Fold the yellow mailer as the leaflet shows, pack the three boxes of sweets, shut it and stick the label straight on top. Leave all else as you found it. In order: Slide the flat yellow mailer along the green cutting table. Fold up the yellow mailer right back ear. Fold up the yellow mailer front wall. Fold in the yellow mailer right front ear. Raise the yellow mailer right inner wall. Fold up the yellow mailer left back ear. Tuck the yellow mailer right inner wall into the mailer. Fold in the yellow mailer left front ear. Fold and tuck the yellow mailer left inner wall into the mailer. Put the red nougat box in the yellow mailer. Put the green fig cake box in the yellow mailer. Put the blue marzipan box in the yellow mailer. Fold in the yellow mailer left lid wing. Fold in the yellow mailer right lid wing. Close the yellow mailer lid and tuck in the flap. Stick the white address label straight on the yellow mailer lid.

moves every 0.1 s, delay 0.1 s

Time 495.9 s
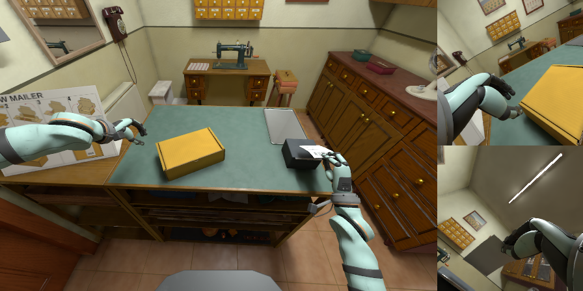C546 R587600327505518598501402518000t513534604i519542605m504543605e580630209 L436596345533592521507520402026t513480605i518441605m504441605e373548258 E500540

hold
hold
R500499500
hold
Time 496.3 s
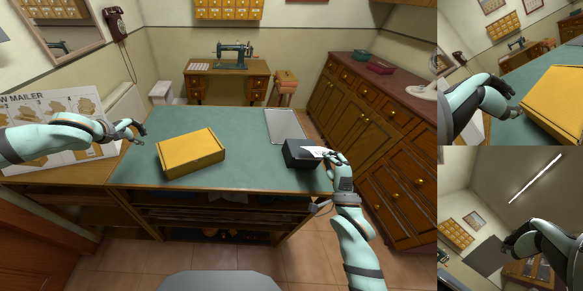C546 R587599327505517598501402517000t514534604i519542605m504543605e580630209 L436596345533592521507520402026t513480605i518441605m504441605e373549258 E500540

hold
Re509497499
Re516495498
Re517495498
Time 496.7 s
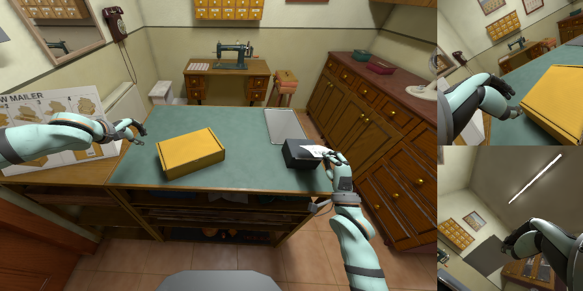C546 R587599327505517598501402517000t514534604i519542605m504543605e582629209 L436596345533592521507520402026t513480605i518441605m504441605e373549258 E500540

Re517494499
Re520492499
Re524490500
Re529487501
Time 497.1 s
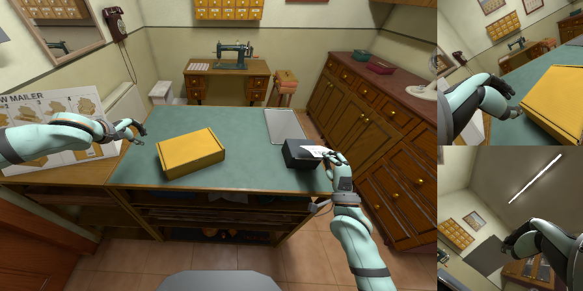C546 R587599327505517598501401517000t514534604i519542605m504543605e589626209 L436596345533592521507520402026t513480605i518441605m504441605e373549258 E500540

Re536482503
Re542475506
Re545469511
Re546463517
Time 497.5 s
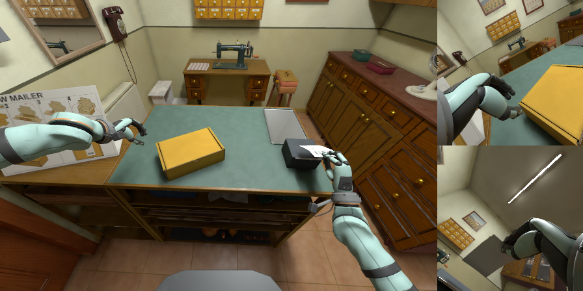C546 R587599327505517598501401517000t514534604i519542605m504543605e605618210 L436596345533592521507520402026t513480605i518441605m504441605e373549258 E500540

Re543460522
R499498499e537459526
R492498501500499500500e520476522
R483499503500497500500e502498515
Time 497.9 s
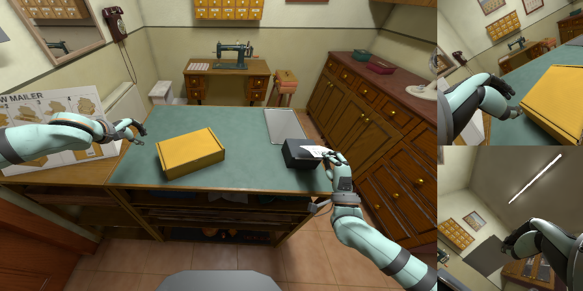C546 R586599327504517598501402517000t514534604i519542605m504543605e623601219 L436596345533592521507520402026t513480605i518441605m504441605e373549258 E500540

R468499506500495500500e491513515
R455498508500494500500e484521520
R448498510500493500500
R446499511500492500500
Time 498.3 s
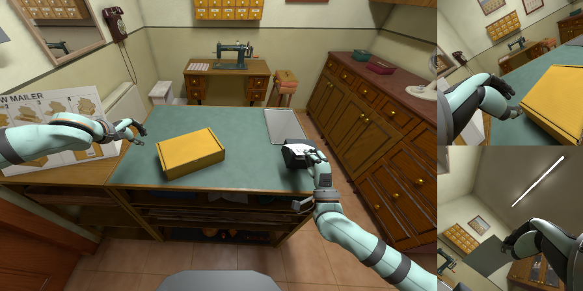C546 R570600331498517598500402517000t514534604i519542605m504543605e620605226 L436596345533592521508520402026t513480605i518441605m504441605e373549258 E500540

R446499511500491500500
R446498511500491500500
R446498510500492500500
R446499510500492500500t504514494i497487494
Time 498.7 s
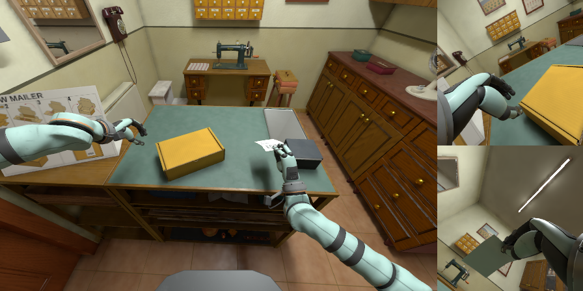C546 R546600336486517598498401517000t514534604i519542605m504543605e609615237 L436596345533592521507520402026t513480605i518441605m504441605e373549258 E500540

R446498510500491500500
R446498511500491500500
R446499511500492500500e469505530
R446499511500492500500
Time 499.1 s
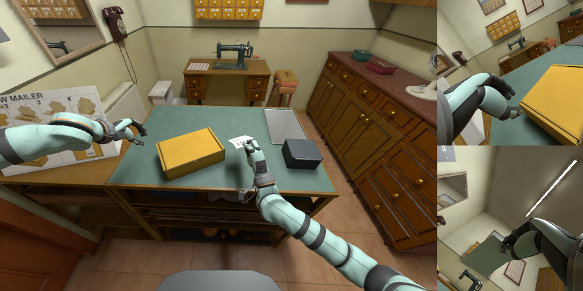C546 R522600341475517595496401516000t514534604i520541605m504543605e595621249 L436596344533592521508520402026t513480605i518441605m504441605e373548258 E500540

R447499511499492500500
R447498510499492500500
R447498510500492500500
R449498510500492500500
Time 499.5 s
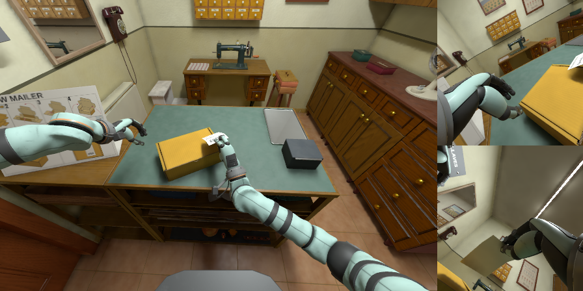C546 R498600346464517592494401516000t514534604i520540605m504543605e580622261 L436596344533592521508520402026t513480605i518441605m504441605e373548258 E500540

R459499508499493500500
R471498506499495500500
R485498502500497500500
R496498499
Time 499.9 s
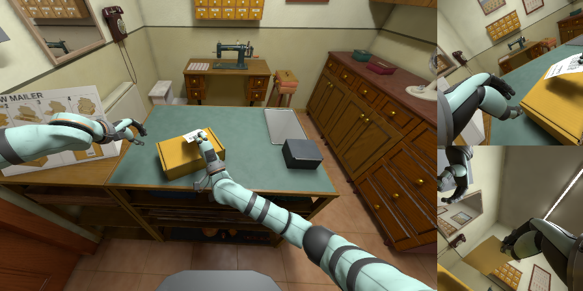C546 R482600350457517589493402516000t514534604i520540605m504543605e567619270 L436596344533592521508520402026t513480605i518441605m504441605e374548258 E500540

R500498499
hold
Rt504515494i496487494
R500501501
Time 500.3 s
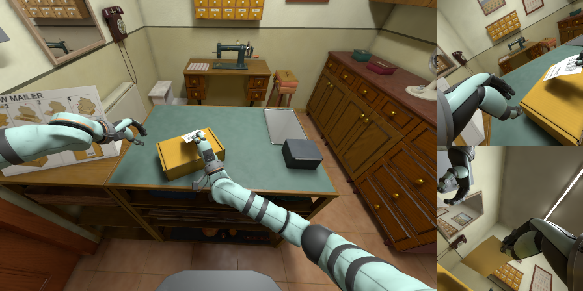C546 R481600350456517588492402516000t514534604i520540605m504543605e566619270 L436596344533592521507520402026t513480605i518441605m504441605e373548258 E500540

R499505503
R499510505i499488494 L507500503499499500500
R498514506499500500500 L516502508498498500500
R499516504498500499500i500489495m500497498e497497505 L528506516496496499500
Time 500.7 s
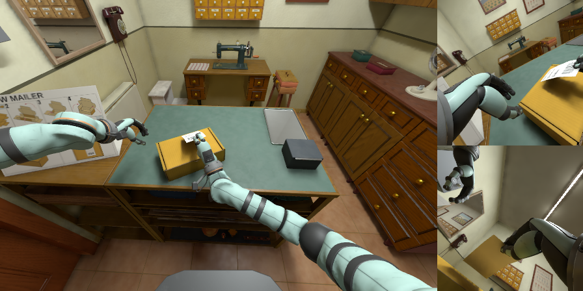C546 R480604352456517588492402516000t514534604i516541605m504542605e565618272 L438597346533592520509518402026t513480605i518441605m504441605e374549260 E500540

R501515500497500498500 L537509524494494499500
R502514497495500498500 L543511528494493500500
R503513496494500498500 L545511528494493499500
R503511495494500497500 L544510526494493499500
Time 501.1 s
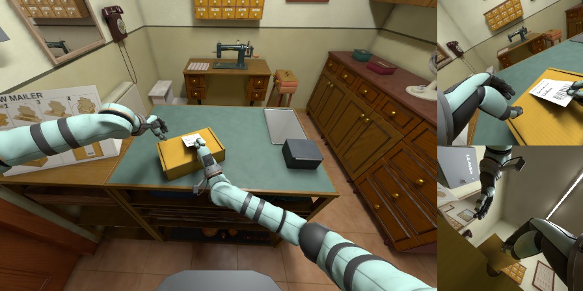C546 R480612352457524587490403522000t514534604i515542605m504542604e565618271 L454602356533593515517509402026t513480605i518441605m504441605e384557276 E500540

R502509495494500497500 L542510525494493499500
R502506496495500498500 L534508521496494500500
R501503497496500498500t503515494m499498499 L525505515497496500500
L514505507
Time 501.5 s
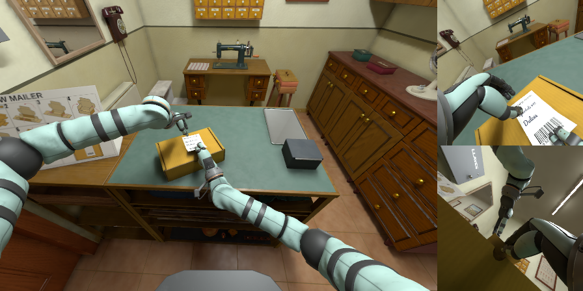C546 R480616350458533585486405529000t514534604i515542605m504542604e565620268 L470606367532594510526501404026t513480605i518441605m504441605e402562291 E500540

R500499499 L505509500500499500500
L501515496
L501520496e501510499
R501498499 L501519497e502509500
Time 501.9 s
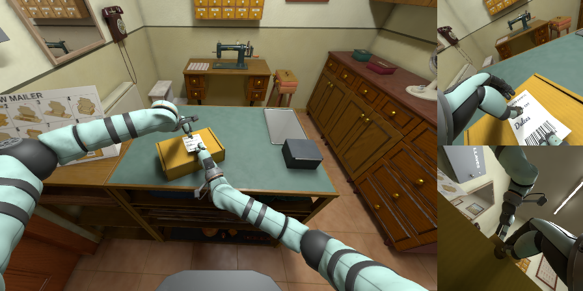C546 R480617350458534584485406530000t514534604i515542605m503542604e565620267 L472612367532594509528500404026t513480605i518441605m504441605e406565294 E500540

Rt502514494i501487494 L501514497
L501509498
L501505498
hold
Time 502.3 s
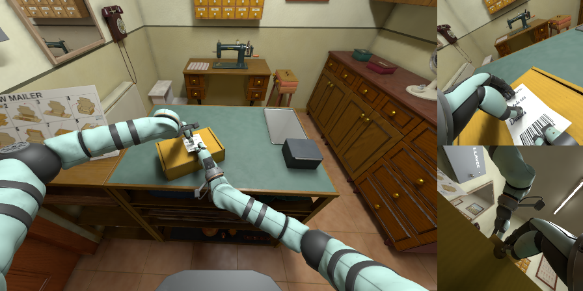C546 R480616350459534584485406530000t514534604i518542605m503542604e565620267 L472618367532594510528500404026t513480605i518441605m504441604e406568293 E500540

Lm499500502
hold
hold
Rt501509497i499492497m500498500
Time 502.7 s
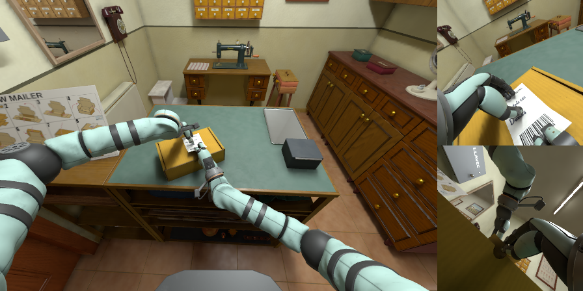C546 R480616351459534584485406530000t514534604i518542605m503542604e565620268 L472618367532594510528501404026t513480605i518441605m504441604e406568293 E500540

Rt500502500i500499500m500499500 Lm499499502
R500497499t500499500i500501500m500501500
R500496499t500499500i500502500m500502500 Lm500499503
R500496498t500498500i500503500m500503500
R501496497t501498499i500507501m500503500
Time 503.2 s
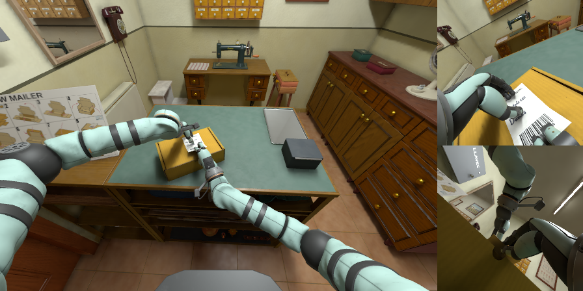C546 R480616351458534584485406530000t513531605i518542605m503543605e565620268 L472617367532594510528501404026t513480605i518441605m503441605e406568294 E500540

R502497496t501493499i500513500m500509500
R504497493t500492499i500513501m500509500 L501504498m499498502
R506497489t500493499i500511500
R507498487i500504499 Lm499494503
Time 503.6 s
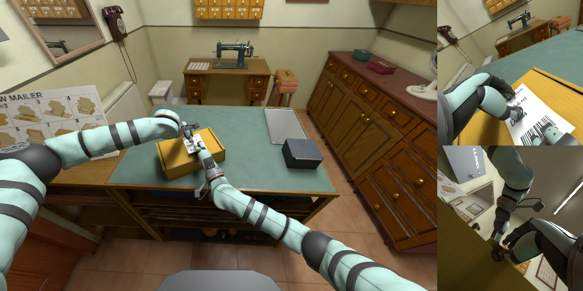C546 R481615349458534584485406530014t514524604i518550606m503551605e566621266 L473618367532594510528501404024t513480605i518441605m504445604e406568293 E500540

R508499486t499497499 Lm499490504
R508499486m501501500 Lm499487505
R506500488t498497500 Lm498485505
R505500491t498496500i500501500m500501500 Lm498484505
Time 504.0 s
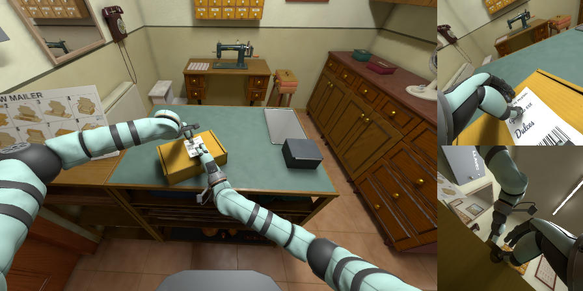C546 R483615344458534584485406530020t514522604i518554605m503554605e569623263 L473618367532594510528500404022t513480605i518441605m504449603e407568294 E500540

R505497493 Lm499483505
R505493494501500501500t499492500i500504500m500503500 Lm499484504
R506489494502500501500t499494500e508499498 L499501501m499483504
R508487493502500501500t500493500i500505500m500505500e509499498 L500498501m499483504
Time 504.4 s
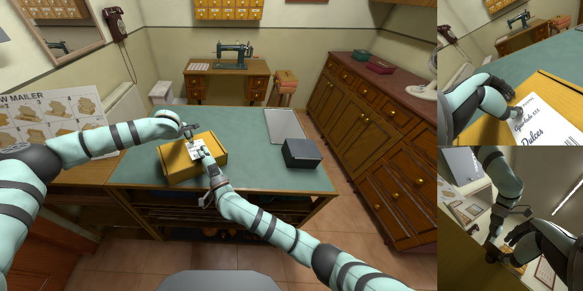C546 R485613341458533585486406530024t512518604i518555605m503555605e571624261 L472618367532594510528500404024t513480605i518441605m503445604e406568294 E500540

R510489494502501501500 L501495499m499484504
R512492496502501501500t501494500i500505500m500505500 L502492495m500488502
R513494497502501501500t501495500m500504500 L506490486m500494501
R514494497502502501500t501495500i500505500m500505500 L510491478m501507498
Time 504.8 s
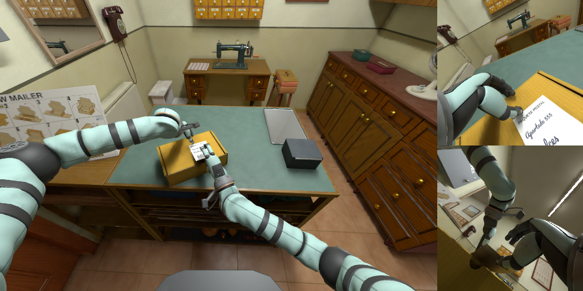C546 R489609339458530586487405527036t512512604i518561605m503560605e575624258 L473616366532594509528500404032t513480605i518441605m502429608e406567293 E500540

R515494497502502501500t501495500i500504500m500504500 L512497476m501512498
R515495498502501501500t500495500i500505500m500505500 L511503478m501511498
R514496499502501500500t500496500i500504500m500504500 L507507487m500506498
R514495499502501500500t500496500i500504500m500505500 L503508495m500503499
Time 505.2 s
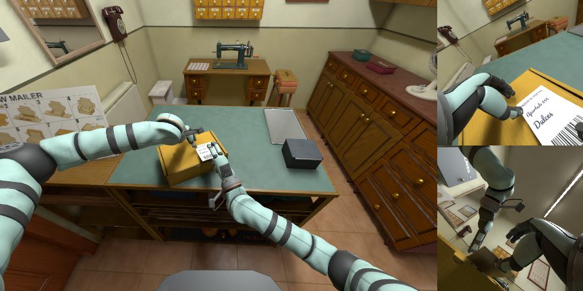C546 R496607338460527587489404525048t513506604i518566605m503566605e580624257 L477615357532594510528500404028t513480605i518441605m503438606e405567293 E500540

R514495499501502501500t500496500i500504500m500504500 L501507498
R514495498501502501500t500496500i500505500m500505500 L500504499
R514495498502501501500t500495500i500505500m500504500 L500502498
R513495498502501501500t500496500i500504500m500504500
